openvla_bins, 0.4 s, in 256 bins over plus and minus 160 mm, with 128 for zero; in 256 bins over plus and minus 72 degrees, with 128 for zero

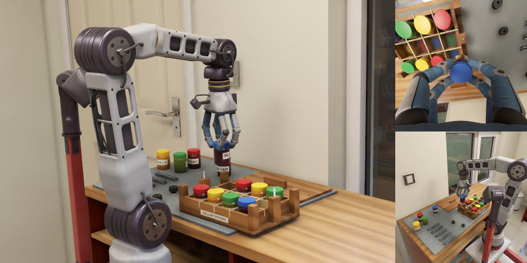R 66 33 1776, 5 97 23, -54 -17 82, 24, tips 19 -19 146, 18 20 146, -18 20 146, -18 -19 146. Base. Camera 601, -5 -97 -22

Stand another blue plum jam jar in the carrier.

137 146 72 128 114 125 18 128 128 128 128 128 128 128 128 128 128 128 128 128 128 128
